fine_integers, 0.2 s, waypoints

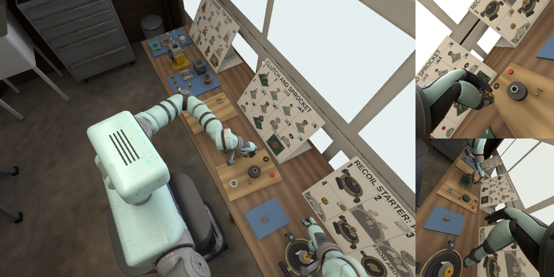R 412 -310 1133, 0 0 -100, 47 88 0, 81, tips 13 -10 103, 18 89 104, 3 90 105. L 432 65 1015, 4 -2 -100, -98 21 -4, 6, tips 13 -31 104, 21 -49 105, 5 -51 105. Base. Camera 141 -257 1950, 16 45 -88, 90 -44 -6
41237,-30975,113265,-7597,-30469,-40,8060,1274,-1039,10329,1781,8901,10427,342,8965,10527,43152,6535,101514,-19585,24354,-693,626,1296,-3095,10408,2063,-4896,10540,475,-5065,10466,0,0,0

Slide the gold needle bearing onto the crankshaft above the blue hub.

41227,-31022,113251,-7600,-30461,-14,8060,1258,-1031,10331,1784,8896,10429,337,8961,10529,42674,11943,101405,-18413,25397,-665,0,1493,-4572,9824,1876,-4126,10255,456,-4396,10180,-10,2,1
